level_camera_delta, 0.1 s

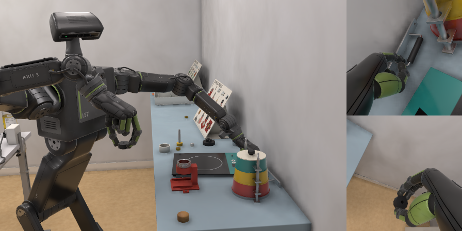R -138 314 922, 1 100 -1, 98 -1 -19, 21, tips 16 27 124, 24 63 126, 6 64 126, -11 43 56, -22 42 51. L 315 654 1509, 2 100 -3, -85 4 53, 0, tips 33 -78 94, 29 -109 122, 5 -40 64, -10 -38 58, -22 -37 55. Base. Camera 664, -1 26 97, 100 3 0

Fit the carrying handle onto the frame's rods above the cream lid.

R500500500500500500485t502521494i498489497m500492497r501499500l500500500 L495495518504487504500t500499500i500499500m501501500l500500500 B500500500
